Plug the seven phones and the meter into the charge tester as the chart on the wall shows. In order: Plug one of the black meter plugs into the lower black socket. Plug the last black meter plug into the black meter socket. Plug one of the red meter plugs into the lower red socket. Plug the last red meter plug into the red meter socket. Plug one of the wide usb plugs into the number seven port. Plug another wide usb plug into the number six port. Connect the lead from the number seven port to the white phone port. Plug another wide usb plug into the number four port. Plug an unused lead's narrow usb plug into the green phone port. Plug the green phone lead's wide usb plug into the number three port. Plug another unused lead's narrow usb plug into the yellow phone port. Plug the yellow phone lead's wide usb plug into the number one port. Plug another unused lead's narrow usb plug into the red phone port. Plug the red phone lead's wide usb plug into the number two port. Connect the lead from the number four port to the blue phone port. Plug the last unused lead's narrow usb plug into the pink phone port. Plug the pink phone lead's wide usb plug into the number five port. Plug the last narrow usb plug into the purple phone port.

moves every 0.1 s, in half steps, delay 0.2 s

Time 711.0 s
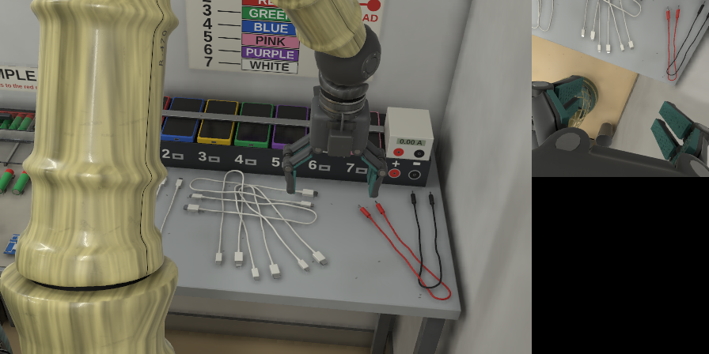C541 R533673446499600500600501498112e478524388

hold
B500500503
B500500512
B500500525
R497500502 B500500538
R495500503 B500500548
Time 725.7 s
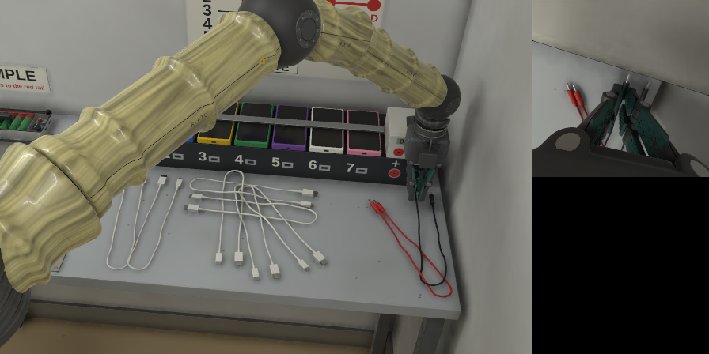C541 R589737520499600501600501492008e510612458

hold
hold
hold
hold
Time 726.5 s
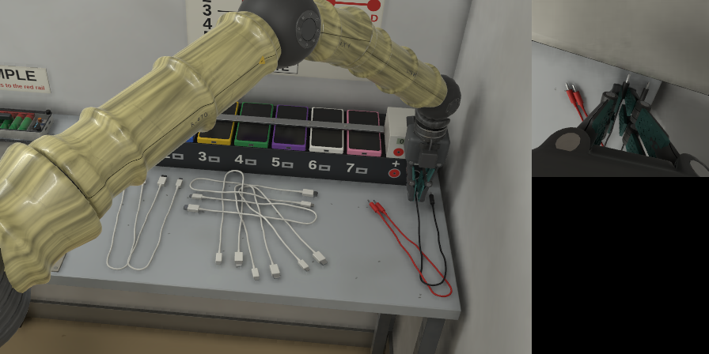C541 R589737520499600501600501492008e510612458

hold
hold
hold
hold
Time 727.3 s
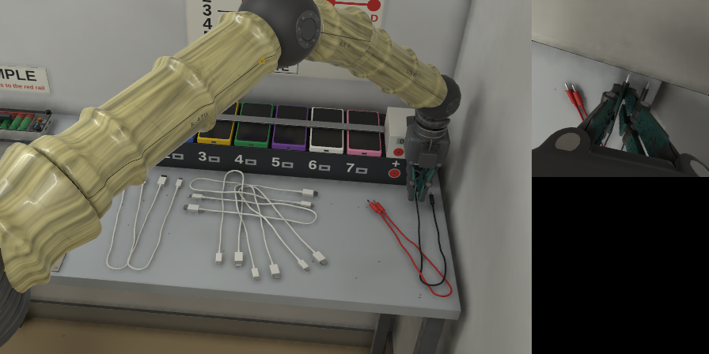C541 R589737520499600501600501492008e510612458

hold
hold
hold
hold
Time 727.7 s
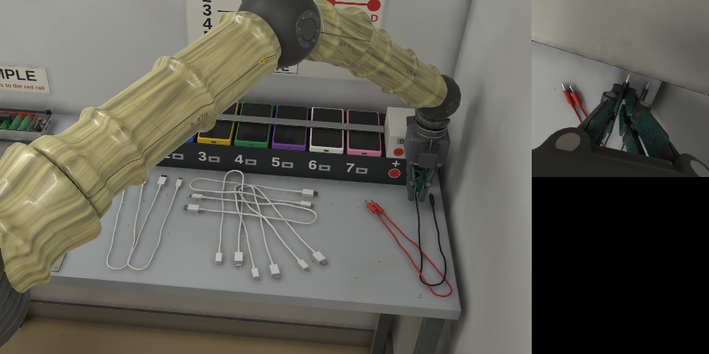C541 R589737520499600501600501492008e510612458

hold
hold
hold
hold
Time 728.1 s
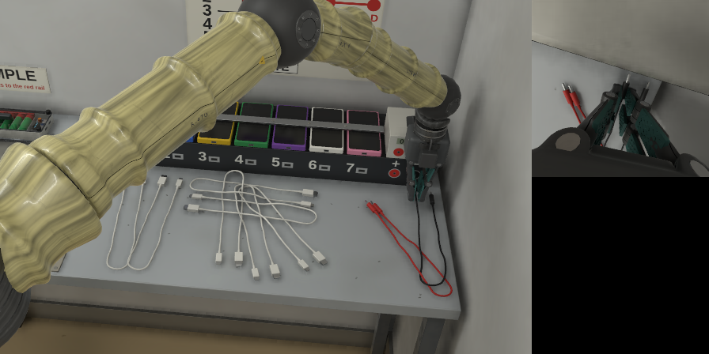C541 R589737520499600501600501492008e510612458

hold
hold
hold
hold
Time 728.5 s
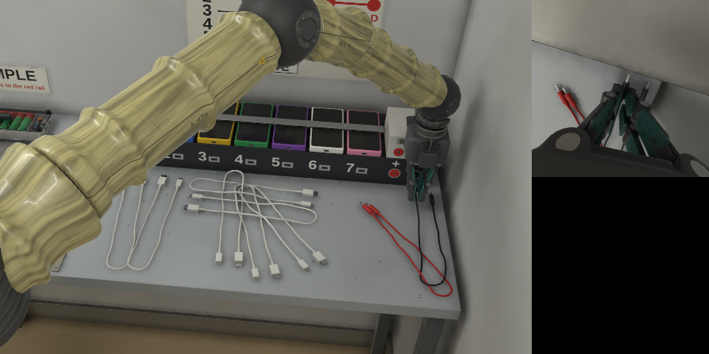C541 R589737520499600501600501492008e510612458

R500498500500502500500
R502498503
R503498508
R501498509
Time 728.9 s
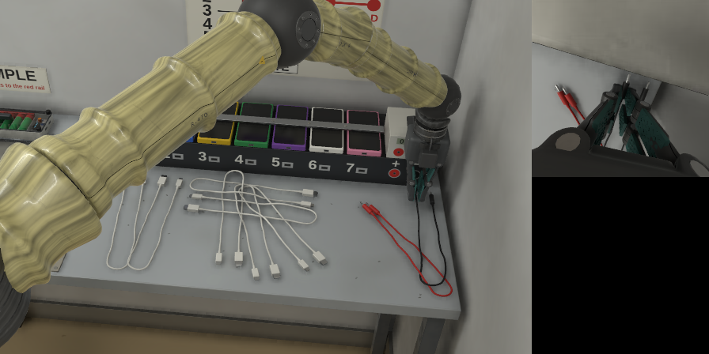C541 R589737520499600501600501491008e511612458

R501498509
R499498510
R499498510
hold
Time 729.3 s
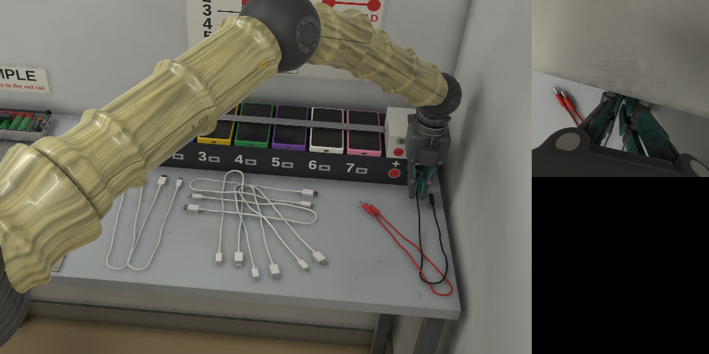C541 R590737522499600501600501491008e511615458

hold
R499500506
R499500510
R500500514
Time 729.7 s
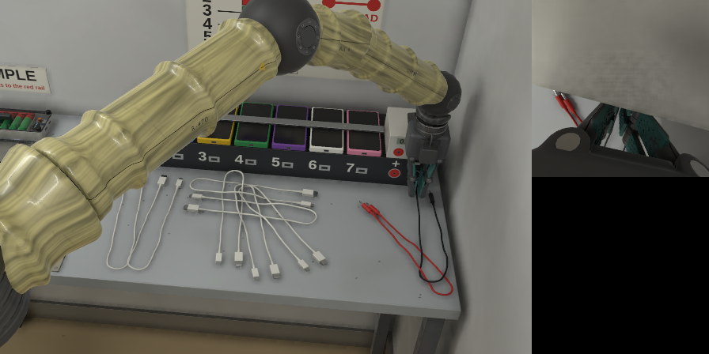C541 R590737523499600501600501492008e511615458

R500500519
R499502522
R500502519
R499502517
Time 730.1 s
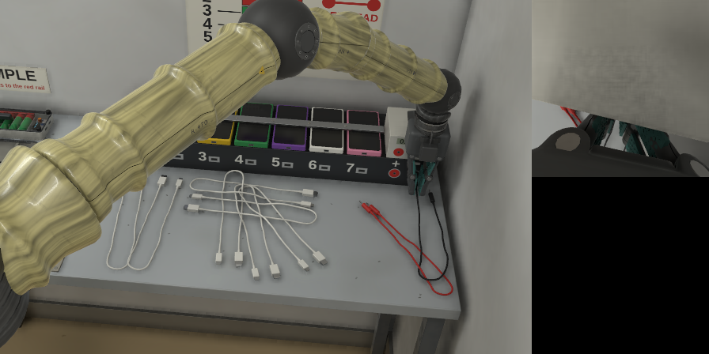C541 R590737525499600500600501492009e511617459

R500502519
R500502519503500501500
R499502510
R498502504
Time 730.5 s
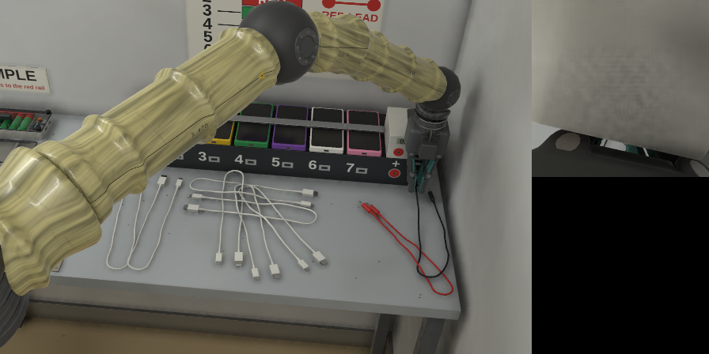C541 R590737526499600500600501492008e511620459

R499502498
R498500497
hold
R498500497
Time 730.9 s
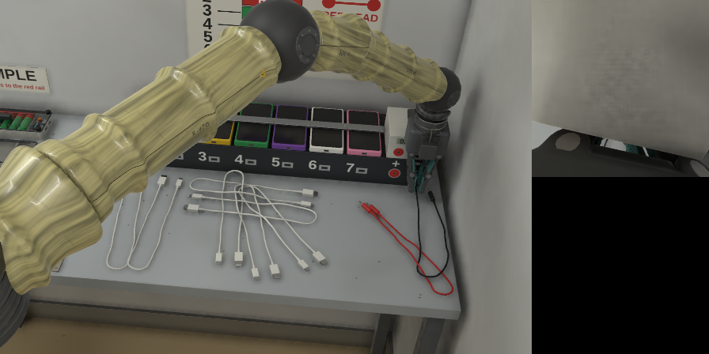C541 R590737526499600501600501491008e511618459

hold
R498500497500500500512
R499500498
R501498502
R501490502
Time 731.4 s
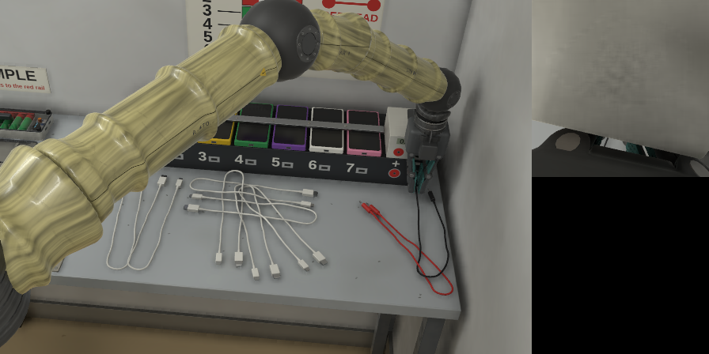C541 R590737526499600501600501491017e511618459

R502482496499500498504
R512474490498498497500
R524474482496496493506
R536492478494496490500
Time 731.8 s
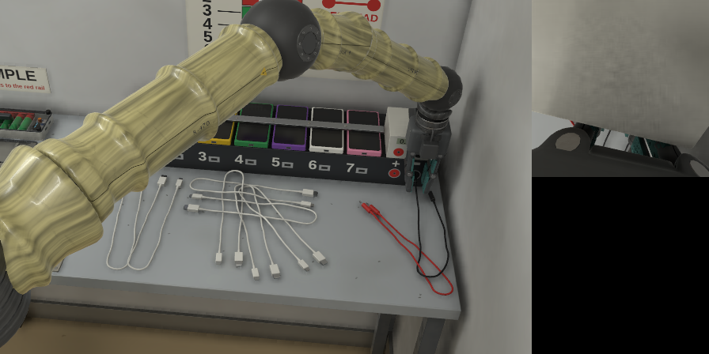C541 R591735525500600501600501492025e511616458

R540508477493496488500
R532518483494496490500
R517514489
R504506495
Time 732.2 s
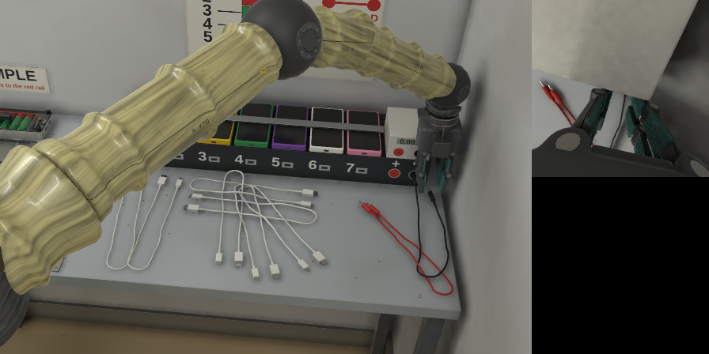C541 R599734521506600496600493495030e512619458

R499500498499500498500
R498500501
hold
R501502497500500500495
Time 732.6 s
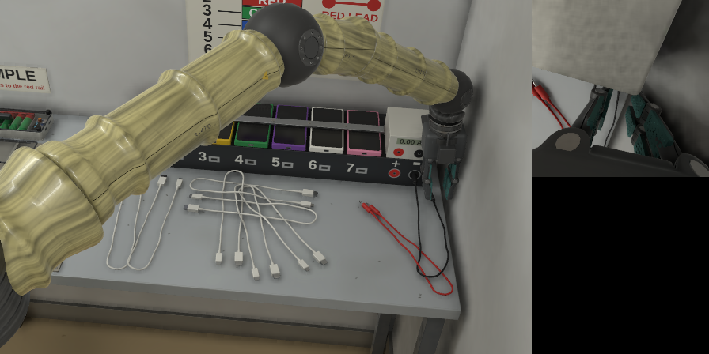C541 R600736520508600496600492496030e512620458

R498508497e493506504
R496516498502500499492
R494528499
R494532499
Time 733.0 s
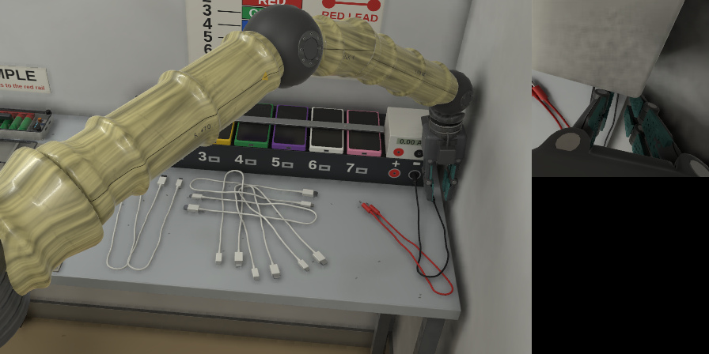C541 R600737520508600496600491496022e511621459

R496528498
R499516498
R498506501
hold
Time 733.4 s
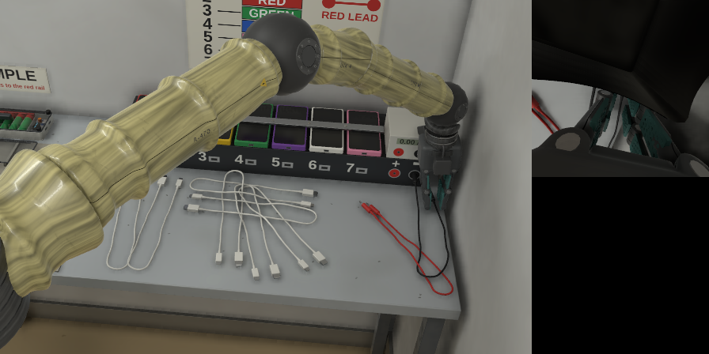C541 R600743519509600496600491496019e512625459

hold
R500504500500500500481
hold
hold
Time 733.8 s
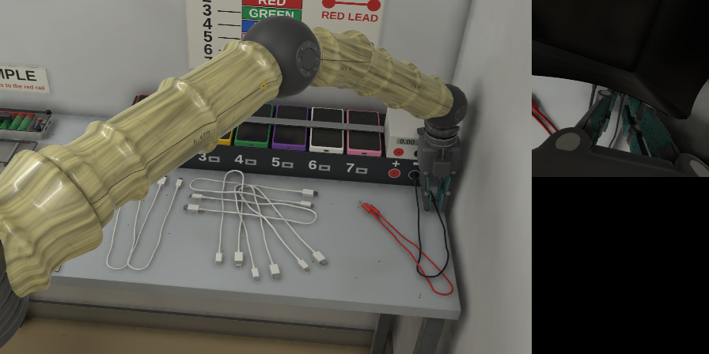C541 R600743519509600496600491496019e512625459

hold
hold
hold
R500494500
R501482497
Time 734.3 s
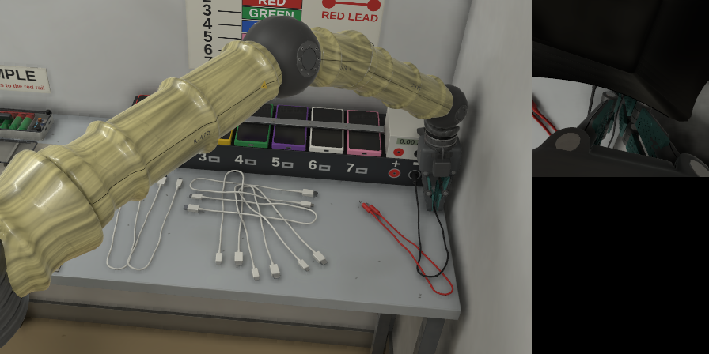C541 R600744519509600496600491496009e512625459

R498462497498502501500
R491444496499502503500
R476428499499502506500
R463424497499504510500
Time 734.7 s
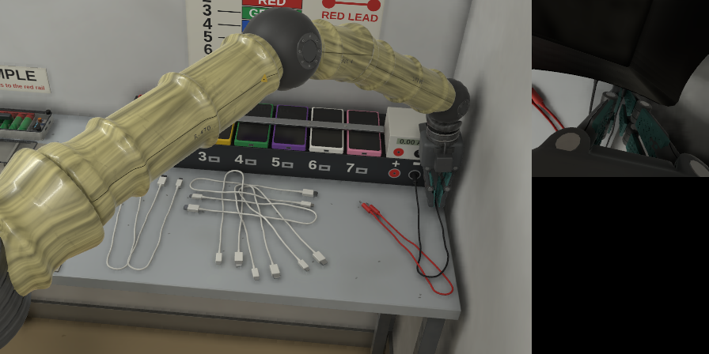C541 R599737519508600496600492495009e511618458

R461432501499504510500
R464450503499504510500
R475474509498502508500
R488490507
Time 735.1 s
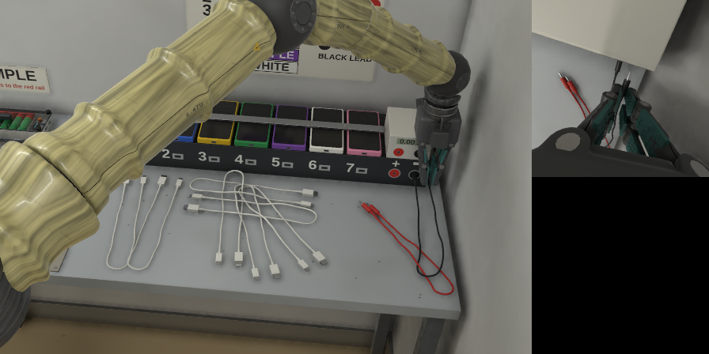C541 R592723519501600496600498492009e508605458

R496498505499500503500
hold
hold
hold
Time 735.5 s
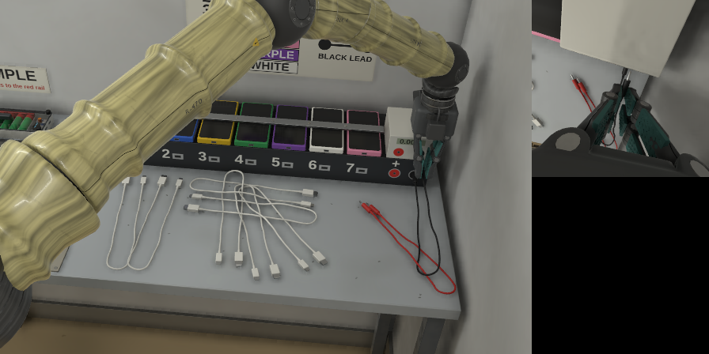C541 R590722520499600495600501492009e508605458

R495498503502500499500
hold
R496498505503502501500
R499498506
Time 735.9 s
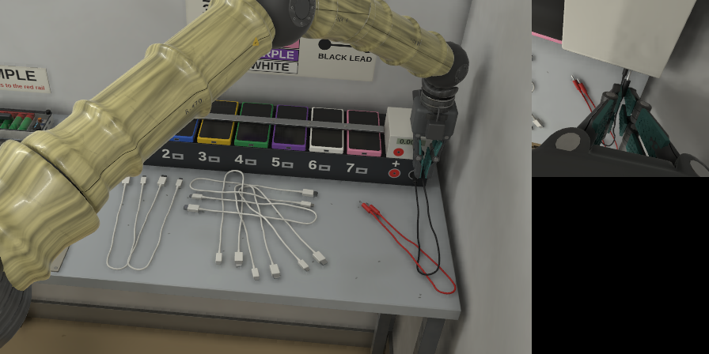C541 R590722521499600496600501492009e508604458

R500498507
R499498510
R499498513
R500498514
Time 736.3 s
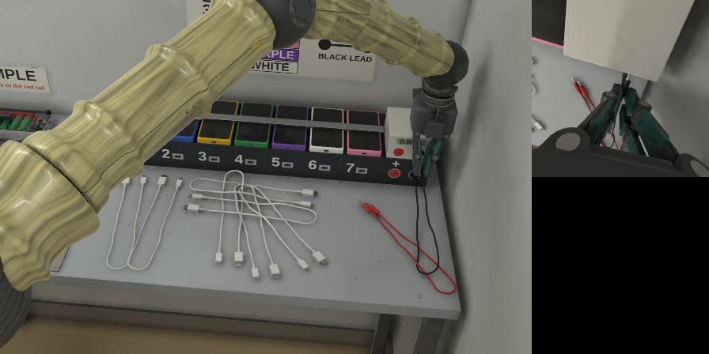C541 R590722522499600497600501491009e508605458

R500498514
R499498517
R499498517
R500498519
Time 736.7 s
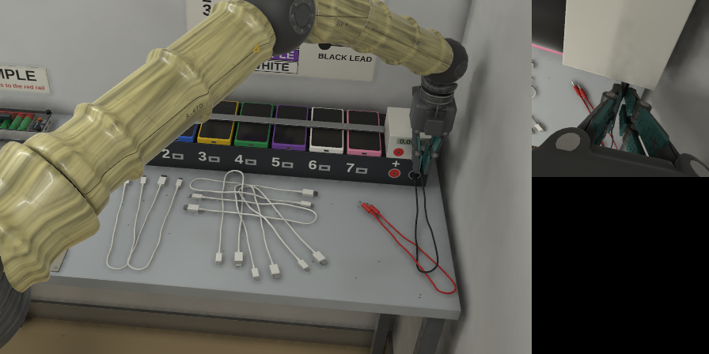C541 R590722524498600496600501491009e508608458

hold
R500498514503500498500
R499498503
R498498497
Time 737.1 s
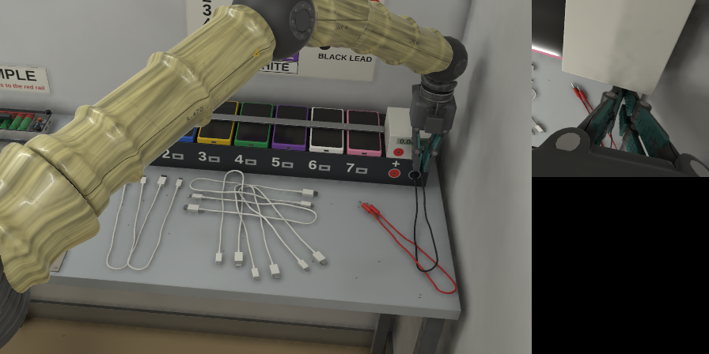C541 R590722525499600496600501491009e508609459

R498498497
hold
R498498497
hold
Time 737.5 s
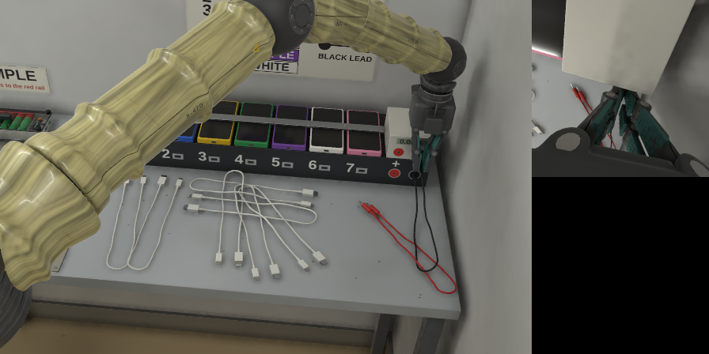C541 R590722525499600497600501491009e508608459

R500498496500500500512
R498498497
R499498498
R498490501
R498484497500498500500
